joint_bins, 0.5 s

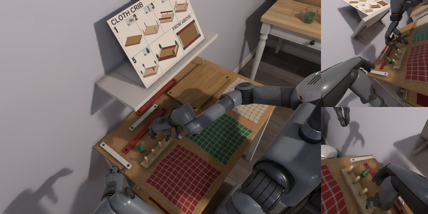R joints 68 9 -62 91 33 -81 58, 543 209 102, 4 2 -100, 88 47 4, 44, tips 17 17 123, 26 77 124, 6 77 124, -13 40 67. L joints 8 43 41 106 80 -99 -35, 483 488 147, 20 -16 -97, -78 57 -26, 96, tips 17 13 122, 29 -106 123, 6 -107 125, -18 -107 121. Torso joints 555. Base. Camera 65 584 1058, 49 -41 -77, -72 -69 -9

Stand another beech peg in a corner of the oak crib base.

127 120 121 117 123 136 129 116 128 128 128 128 128 128 128 128 128 128 128 128 128 128 128 127 128 128 128 255 128 128 128 128 128 128 128 128 128 128 128 128 128 128 128 128
